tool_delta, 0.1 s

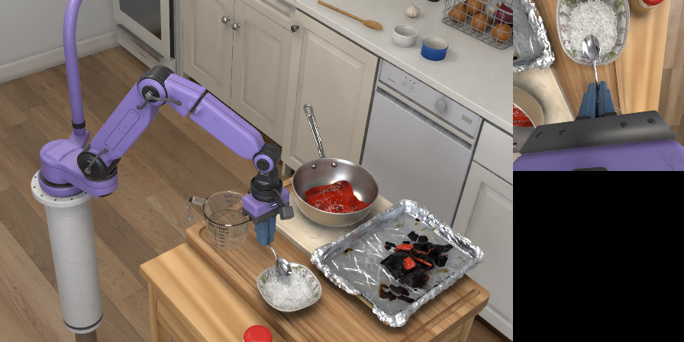R 84 1177 1219, 4 100 -6, -78 0 -63, 8. Camera 1324, 3 63 78, 100 -6 0

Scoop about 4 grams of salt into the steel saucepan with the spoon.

R499504509500485500492
